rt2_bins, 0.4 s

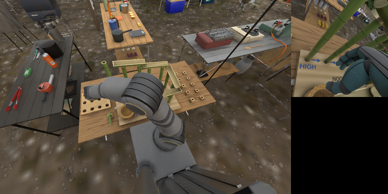R 410 250 259, 3 4 -100, 78 -62 0, 40, tips 13 13 104, 18 66 105, 4 65 105. Base. Head -17 59. Camera 4 140 817, 50 -15 -85, -29 -96 0

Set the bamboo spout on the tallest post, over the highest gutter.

0 114 168 68 124 131 91 130 128 128 128 128 128 128 128 128 128 128 128 128 128 128
